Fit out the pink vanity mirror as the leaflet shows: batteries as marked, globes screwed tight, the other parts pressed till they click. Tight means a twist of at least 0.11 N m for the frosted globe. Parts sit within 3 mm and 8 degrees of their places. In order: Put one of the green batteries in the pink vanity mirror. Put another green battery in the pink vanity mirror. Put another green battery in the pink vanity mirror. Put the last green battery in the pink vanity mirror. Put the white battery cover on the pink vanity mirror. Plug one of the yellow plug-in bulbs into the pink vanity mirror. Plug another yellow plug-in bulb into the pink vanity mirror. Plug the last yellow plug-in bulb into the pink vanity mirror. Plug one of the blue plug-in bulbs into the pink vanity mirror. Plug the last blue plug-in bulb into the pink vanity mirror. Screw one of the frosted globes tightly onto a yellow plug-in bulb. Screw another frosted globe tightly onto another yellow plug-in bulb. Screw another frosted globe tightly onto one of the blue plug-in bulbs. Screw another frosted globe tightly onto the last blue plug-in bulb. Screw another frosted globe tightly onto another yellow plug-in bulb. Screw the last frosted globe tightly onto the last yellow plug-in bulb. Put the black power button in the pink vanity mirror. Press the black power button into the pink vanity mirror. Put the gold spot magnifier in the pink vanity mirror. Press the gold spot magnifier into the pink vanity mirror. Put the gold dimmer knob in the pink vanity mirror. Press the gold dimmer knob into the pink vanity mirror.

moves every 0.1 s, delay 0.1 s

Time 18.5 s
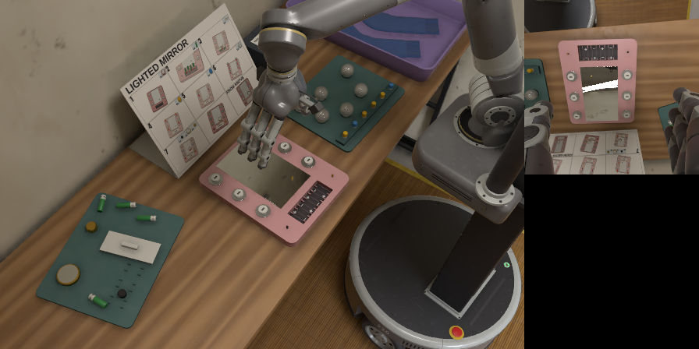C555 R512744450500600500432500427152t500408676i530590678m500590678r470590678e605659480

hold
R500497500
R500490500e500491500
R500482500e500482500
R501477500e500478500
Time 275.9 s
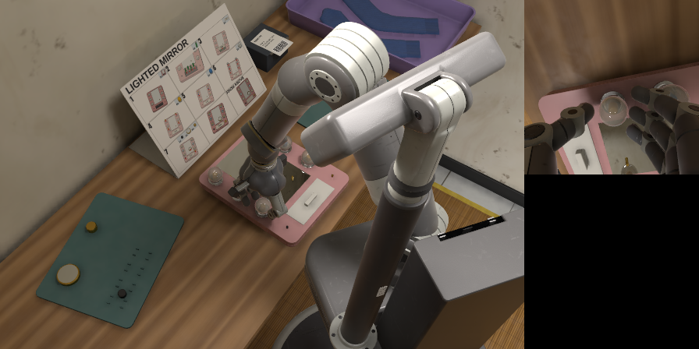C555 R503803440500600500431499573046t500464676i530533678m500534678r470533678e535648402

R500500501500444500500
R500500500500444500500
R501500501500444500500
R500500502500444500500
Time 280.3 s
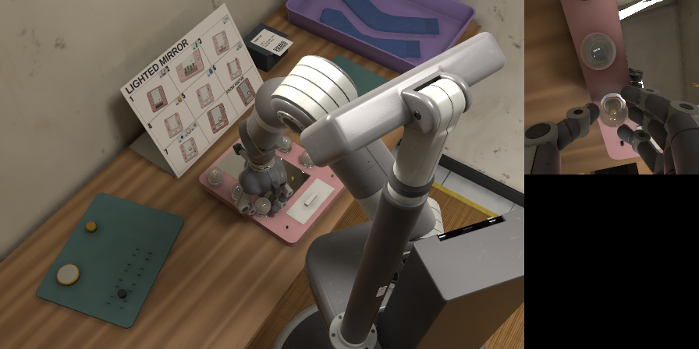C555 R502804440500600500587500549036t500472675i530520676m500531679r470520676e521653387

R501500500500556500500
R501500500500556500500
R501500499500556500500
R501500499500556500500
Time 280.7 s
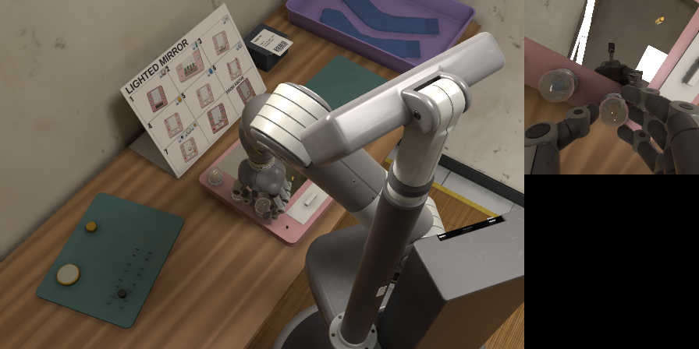C555 R502804440500600500594500465036t500472676i530520676m500531679r470520676e513658379

R501500499500554500500
R501500499500543500500
R501500499500530500500
R502500499500516500500i500499500m500486496r500499500
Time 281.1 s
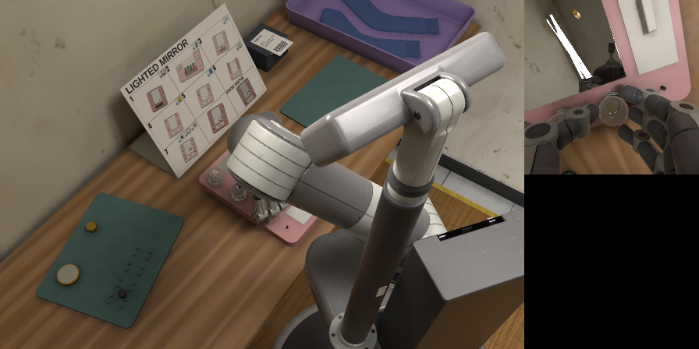C555 R502804441500600500543500410035t500472675i530520676m500531679r470520676e505666369

R502500499500505500500t500512497
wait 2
Rt500506498m500493498
R502500500t500500499m500499500
Rt500498500i500502500m500501500r500502500
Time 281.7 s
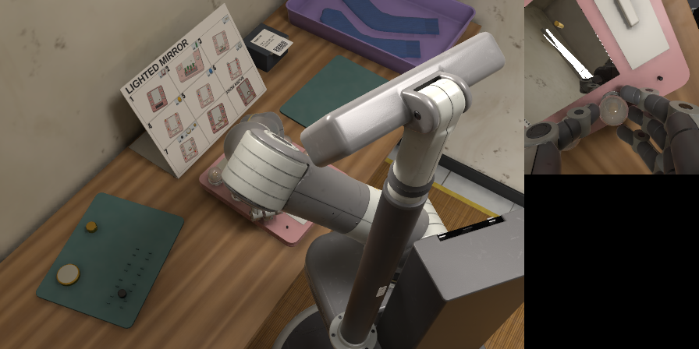C555 R502804441500600500529500404034t500473676i530519676m500530679r470519676e503668367

Rt500497500i500504500m500503500r500504500
R501500499t500496500i500505500m500504500r500505500
Rt500493500i500510501m500506500r500511501
Rt500493500i500510501m500502499r500510501
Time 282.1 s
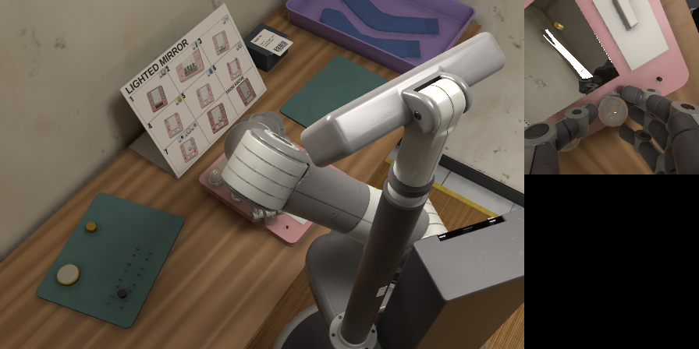C555 R503804441500600500529500404040t500470675i530522676m500533679r470522676e503668367

Rt500496500i500508501m500500499r500509501
R500499500i500505501m500498499r500505501
R500497500i500503501
R500492500
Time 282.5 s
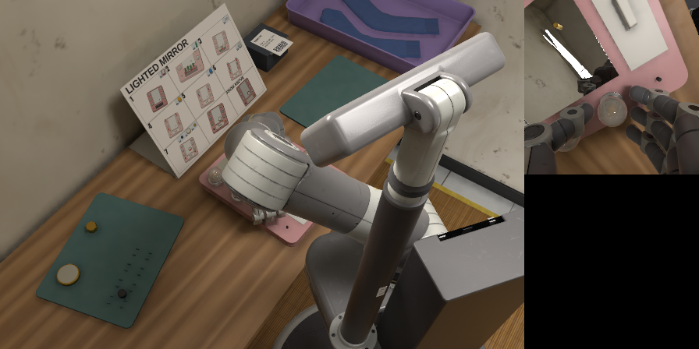C555 R503804440500600500529500404048t500464676i530532677m500535678r470532677e504668367

R500479500
R500466500r500501500
R501460500
R500462500
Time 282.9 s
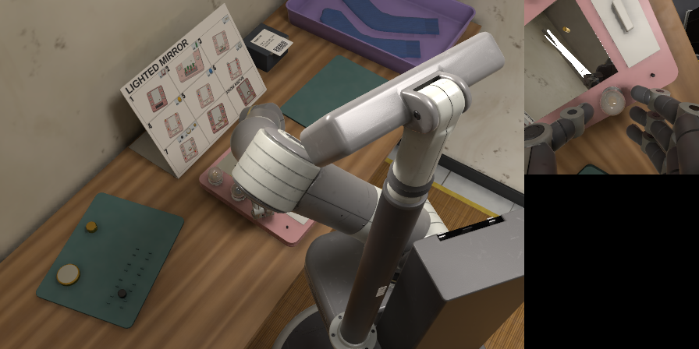C555 R503795440500600500529500404047t500464676i530533678m500535678r470533678e509663364

R500477500
R500493500
hold
hold
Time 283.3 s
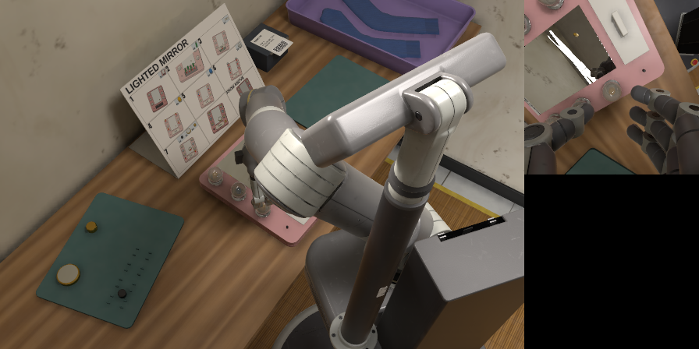C555 R503784440500600500529500404047t500464676i530533678m500535678r470534678e515659360

B500500501
B499500508
B498500520
B497500534
